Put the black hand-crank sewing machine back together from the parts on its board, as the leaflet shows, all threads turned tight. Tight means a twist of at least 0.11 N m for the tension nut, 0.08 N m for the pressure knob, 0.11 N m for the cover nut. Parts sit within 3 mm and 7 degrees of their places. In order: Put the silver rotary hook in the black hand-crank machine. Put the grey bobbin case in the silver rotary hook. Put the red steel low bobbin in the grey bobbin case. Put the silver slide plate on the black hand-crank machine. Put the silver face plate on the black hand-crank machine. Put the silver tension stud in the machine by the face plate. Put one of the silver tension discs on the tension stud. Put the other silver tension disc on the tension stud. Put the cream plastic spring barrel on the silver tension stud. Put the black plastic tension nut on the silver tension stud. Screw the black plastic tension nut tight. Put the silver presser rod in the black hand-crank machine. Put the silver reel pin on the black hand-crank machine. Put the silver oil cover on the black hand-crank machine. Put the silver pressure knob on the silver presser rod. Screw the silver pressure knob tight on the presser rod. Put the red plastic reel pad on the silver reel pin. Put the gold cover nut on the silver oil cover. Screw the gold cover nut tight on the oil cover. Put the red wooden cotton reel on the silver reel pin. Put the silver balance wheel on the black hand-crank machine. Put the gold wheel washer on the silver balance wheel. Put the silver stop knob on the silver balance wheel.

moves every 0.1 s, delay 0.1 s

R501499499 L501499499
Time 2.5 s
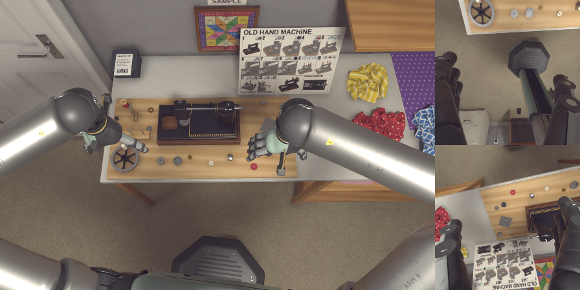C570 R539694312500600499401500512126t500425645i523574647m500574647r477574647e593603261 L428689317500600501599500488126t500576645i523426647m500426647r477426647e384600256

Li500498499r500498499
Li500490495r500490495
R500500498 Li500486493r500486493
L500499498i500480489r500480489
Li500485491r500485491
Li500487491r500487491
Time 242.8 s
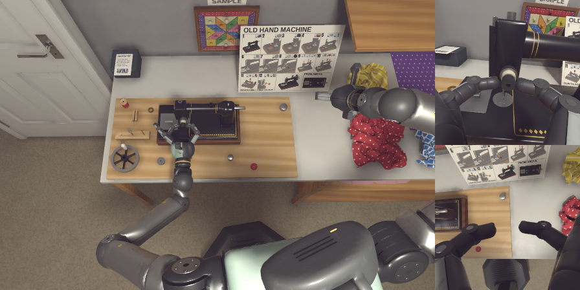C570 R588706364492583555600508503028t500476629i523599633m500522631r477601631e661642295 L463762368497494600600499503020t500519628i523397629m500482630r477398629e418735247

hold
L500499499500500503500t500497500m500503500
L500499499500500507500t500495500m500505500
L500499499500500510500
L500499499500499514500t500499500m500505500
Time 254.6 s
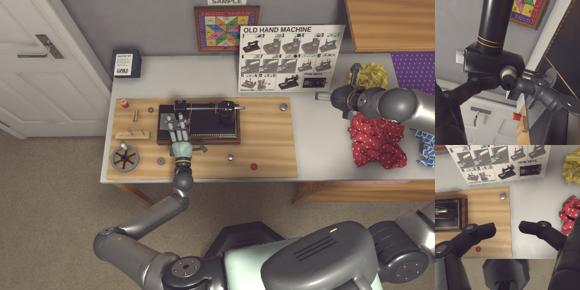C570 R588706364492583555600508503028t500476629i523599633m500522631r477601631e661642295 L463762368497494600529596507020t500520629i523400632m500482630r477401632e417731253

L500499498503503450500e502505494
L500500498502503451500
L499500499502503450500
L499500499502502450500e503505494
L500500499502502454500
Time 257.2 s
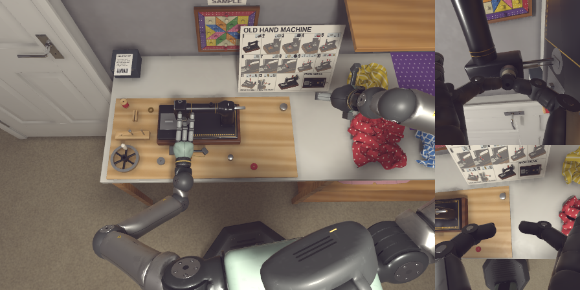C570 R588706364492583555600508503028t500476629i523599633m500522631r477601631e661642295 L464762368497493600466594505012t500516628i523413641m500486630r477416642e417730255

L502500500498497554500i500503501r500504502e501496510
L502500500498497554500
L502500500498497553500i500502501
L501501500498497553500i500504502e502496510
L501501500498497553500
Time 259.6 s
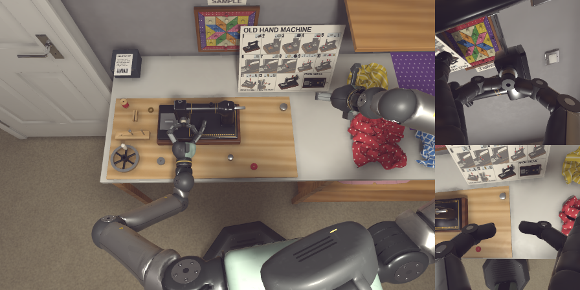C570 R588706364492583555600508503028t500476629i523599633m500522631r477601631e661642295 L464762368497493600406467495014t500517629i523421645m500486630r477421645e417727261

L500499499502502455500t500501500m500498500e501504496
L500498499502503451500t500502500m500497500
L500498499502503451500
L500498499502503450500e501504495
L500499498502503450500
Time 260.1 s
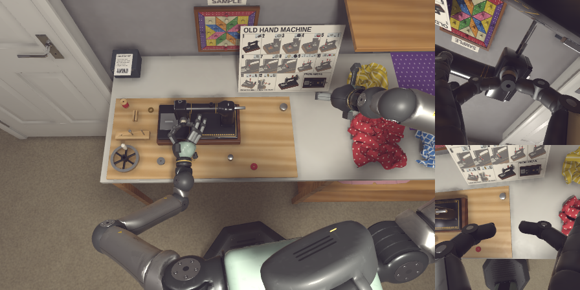C570 R588706364492583555600508503028t500476629i523599633m500522631r477601631e661642295 L464762368497494600411545500019t500519629i523421645m500483630r477421645e417729257

L499498499502503450500i500489494r500489494
L499499499502503450500e501504495
L499498499503503450500i500488493r500488493
L499499499502502451500i500492494r500491494
L499499498502503451500i500491493r500490493e501504494
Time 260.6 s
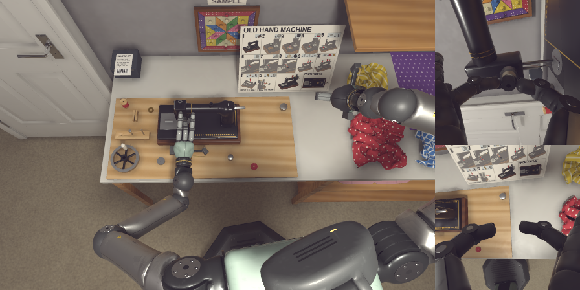C570 R588706364492583555600508503028t500476629i523599633m500522631r477601631e661642295 L464762368497493600493600507020t500520629i523410639m500483630r477410639e417732253

L499499498502503450500i500491493r500491493
L499500499502503451500i500492494r500493494
L499500499502503450500r500497497e502505495
L499500499502503450500r500496496
L500499499502502451500i500499499r500496496
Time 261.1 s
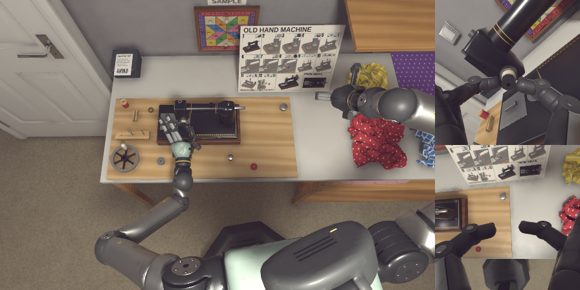C570 R588706364492583555600508503028t500476629i523599633m500522631r477601631e661642295 L463762368498494600569572506020t500520629i523399630m500483630r477402633e417733250

L501500498502503451500e504506494
L500500498502503454500
L499500499501501471500r500494494
L500500499501500489500
hold
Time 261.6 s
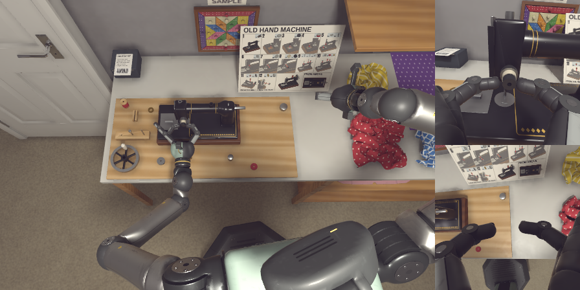C570 R588706364492583555600508503028t500476629i523599633m500522631r477601631e661642295 L463763368497494600600500503020t500520629i523398630m500483630r477402633e419736246

Lr500496496
L500498499500500501500t500498500m500501500
L500498499500500504500t500495500m500504500
L500498499500500507500
L500498499500499510500t500496500m500504500
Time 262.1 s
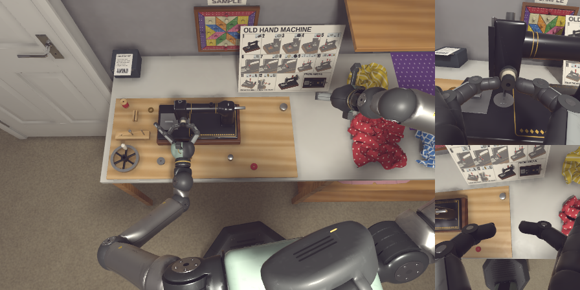C570 R588706364492583555600508503028t500476629i523599633m500522631r477601631e661642295 L463762368497493600600502503016t500518629i523398629m500484630r477402633e419736246

L500499499499499513500t500501500m500501500
L501499499499499521500t500499498i500502502m500505497r500497498e498496506
L500499500499499531500t500496497i500506505m500508495r500501501
L500499500498498541500t500495497m500509495r500504503
L501498499498497548500t500494497i500506505m500509496r500507506e498495509
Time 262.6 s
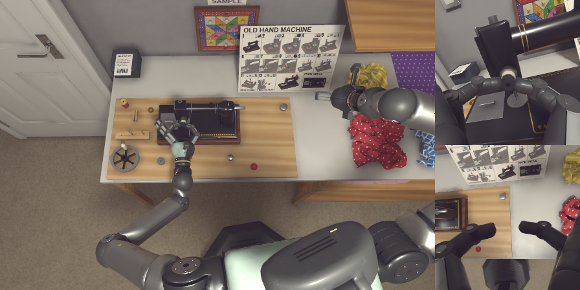C570 R588706364492583555600508503028t500476629i523599633m500522631r477601631e661642295 L463762368498493600590542505012t500517628i523401632m500487629r477401633e418735248

L501498499498497552500i500506505m500508497r500507505
L501499500498497553500i500507505r500506504
L501499500498497554500i500506505e499494510
L501499500498497554500m500509496
L501498500498497553500i500503502r500498498
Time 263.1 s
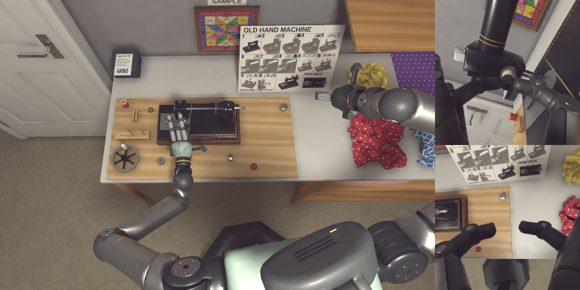C570 R588706364492583555600508503028t500476629i523599633m500522631r477601631e661642295 L463762368498494600515599507012t500516628i523409639m500487629r477414642e417732252

L502499499498497553500e500495509
L502499499498497554500
L501500500498497553500
L502500500498497553500e501496510
L502500499498497554500
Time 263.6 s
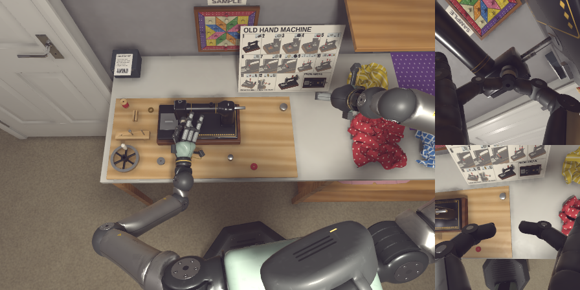C570 R588706364492583555600508503028t500476629i523599633m500522631r477601631e661642295 L464762368498494600425566502012t500516628i523414642m500487629r477416643e416729256

L501500500498497554500
L501501500498497554500e501496510
L501500500498497553500
L501500500498497549500
L500500500499498531500
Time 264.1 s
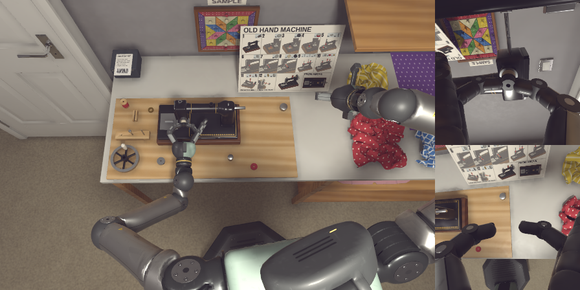C570 R588706364492583555600508503028t500476629i523599633m500522631r477601631e661642295 L464762368498494600404473496012t500516628i523414642m500487629r477416643e416727260

L500500500500499512500
hold
hold
L501499500500500496500t500496498m500506497r500496497
L501499500500500492500t500499499i500499499m500502499r500499499e501499503
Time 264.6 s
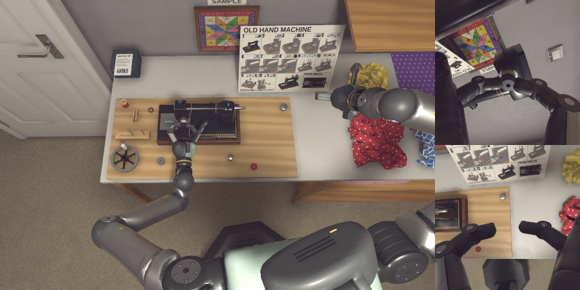C570 R588706364492583555600508503028t500476629i523599633m500522631r477601631e661642295 L464762368497494600411456495011t500516628i523414642m500487629r477416643e416726261

L501499499501501484500t500501500i500499500m500500501r500499500
L501499500502501475500m500499500
L500499499502502464500t500501500m500499500
L500499499502503455500m500499500e500503495
L500498499502503450500t500502500i500497498m500497500r500496498
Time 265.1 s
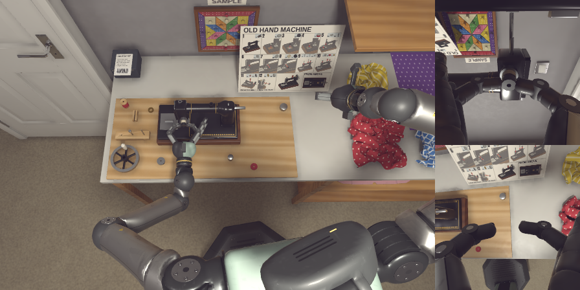C570 R588706364492583555600508503028t500476629i523599633m500522631r477601631e661642295 L464762368497493600400500497015t500519628i523414642m500486630r477416643e417727260

L500498499502503450500i500498499m500497500
L500499498502503450500e500503494
L499498498502503450500i500499499m500499500
L499498499502503451500i500495496r500493495
L499499499502503450500t500499500e501505494
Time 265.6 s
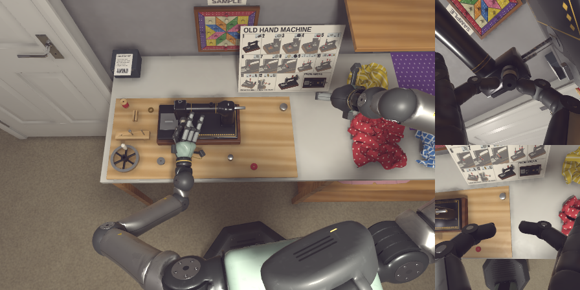C570 R588706364492583555600508503028t500476629i523599633m500522631r477601631e661642295 L464762368497494600441581504020t500520628i523413641m500483630r477414642e417729256

L499498499502503451500i500494496
L499499498502503451500r500494496
L499499498502503450500i500492494e501504494
L500499498502503450500r500494496
L499499499502503450500r500496497
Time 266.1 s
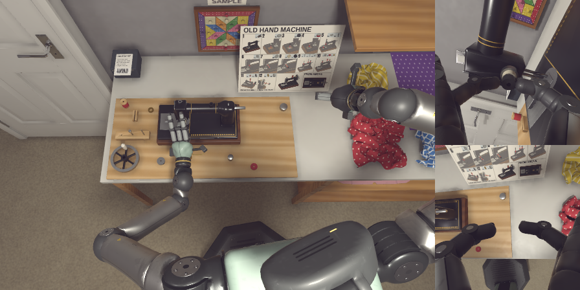C570 R588706364492583555600508503028t500476629i523599633m500522631r477601631e661642295 L463761368498494600529595507019t500520628i523407638m500483630r477408638e417732252

L499500499502503450500e503505495
L499500499502502451500
L500500499502502450500
L501500498502503451500e503506495
L500500498502503453500t500500501i500496497r500497497
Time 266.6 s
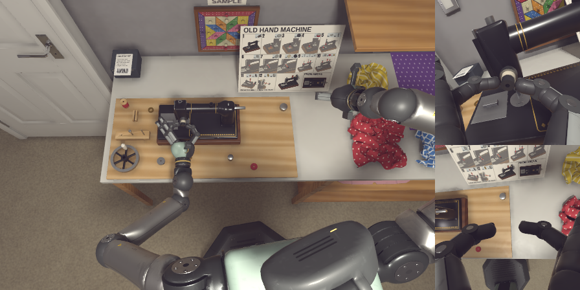C570 R588706364492583555600508503028t500476629i523599633m500522631r477601631e661642295 L463762368497494600594533505019t500519628i523407637m500483630r477405636e418735248

L500500499502502471500i500492494m500499501r500495496
L500500499r500496497
L500499499500500499500i500494494
Li500496496r500496496
L500498499i500496496r500496496
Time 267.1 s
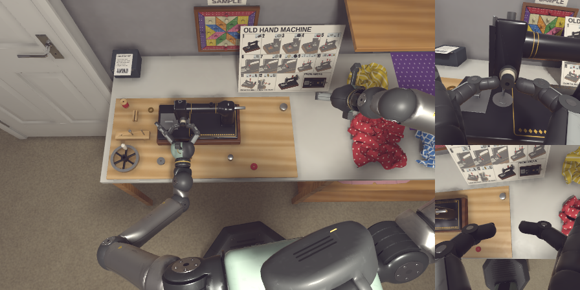C570 R588706364492583555600508503028t500476629i523599633m500522631r477601631e661642295 L463762368498494600600498502020t500520629i523402633m500482631r477401633e419736246

Lt500498500m500502500
L500499499500499503500t500495500m500505500
L500499499500499507500m500505500
L500499499500500510500t500496500m500505500
L500499499500500514500t500500499m500503498
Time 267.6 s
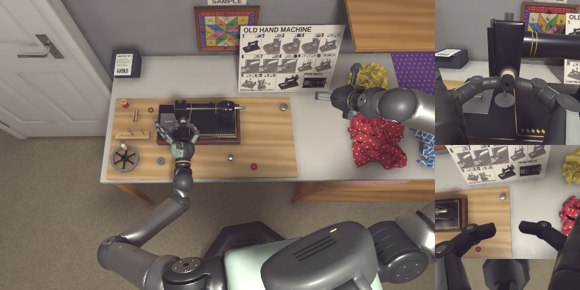C570 R588706364492583555600508503028t500476629i523599633m500522631r477601631e661642295 L463762368497493600600505503014t500517629i523402633m500485631r477398629e419736246

L500499499499499522500t500498498i500497498m500506496r500503503e498496507
L500499500499498530500t500496496i500501501m500510494r500506505
L500499500498497540500t500495497i500505503r500506505
L501499499498497549500t500494497i500507505m500509496r500506505e499495508
L501498499498497553500i500506505r500506505
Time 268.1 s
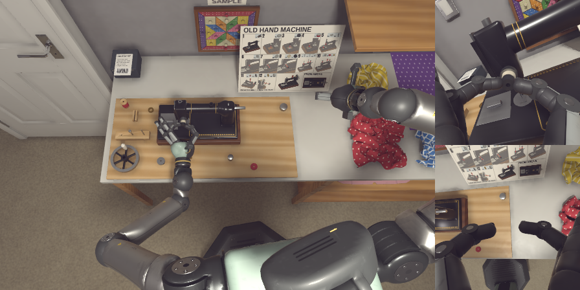C570 R588706364492583555600508503028t500476629i523599633m500522631r477601631e661642295 L463762368497494600582557506012t500516628i523405636m500487630r477403634e418734248

L501498500498497554500i500507504r500507505
L501499500498497554500i500507504r500507505e498494510
L501499500498497554500i500506504r500507504
L501499500498497554500i500507504r500507504
L502499499498497553500e500495509
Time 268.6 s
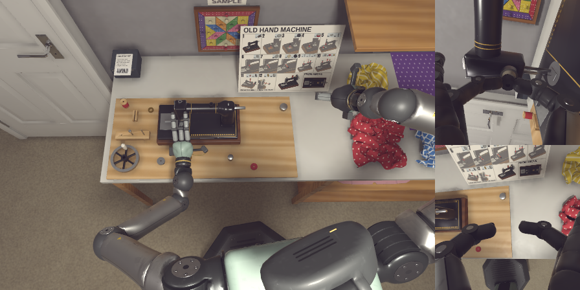C570 R588706364492583555600508503028t500476629i523599633m500522631r477601631e661642295 L464762368497493600495600507012t500516628i523414641m500487630r477413641e417731253

L502499499498497554500i500503501r500506503
L501499500498497552500i500502501
L501500500498497554500i500503501r500504502e501495510
L501500499498497554500r500504502
L501500500498496554500
